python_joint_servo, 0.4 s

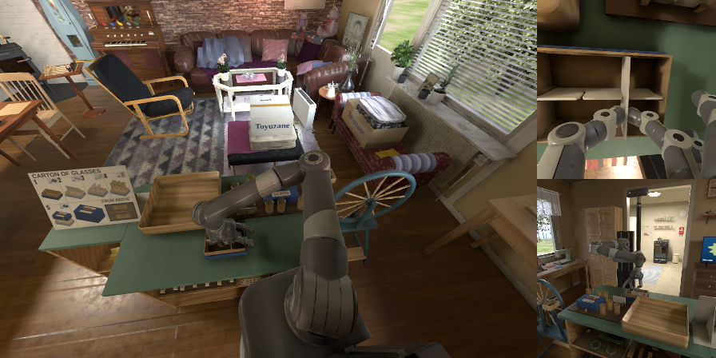R joints 29 88 76 127 115 -106 51, 428 185 75, 6 -16 -99, -17 -97 14, 0, tips 0 -13 175, 30 94 176, 0 8 178, -30 95 176. Torso joints 866. Base. Camera 32 133 915, 63 -20 -75, -29 -96 0
arm.servo_j([0.512, 1.532, 1.334, 2.216, 1.999, -1.844, 0.899])
arm.gripper.move(0.000)
arm.move_thumb(0.000, -0.013, 0.175)
arm.move_index(0.030, 0.094, 0.176)
arm.move_middle(0.000, 0.008, 0.178)
arm.move_ring(-0.030, 0.095, 0.176)
torso.move(0.866)
base.move(0.000, 0.000, 0.000)

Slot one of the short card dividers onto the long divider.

arm.servo_j([0.509, 1.546, 1.313, 2.212, 1.969, -1.832, 0.897])
arm.move_thumb(0.000, 0.001, 0.169)
arm.move_middle(0.000, -0.014, 0.167)
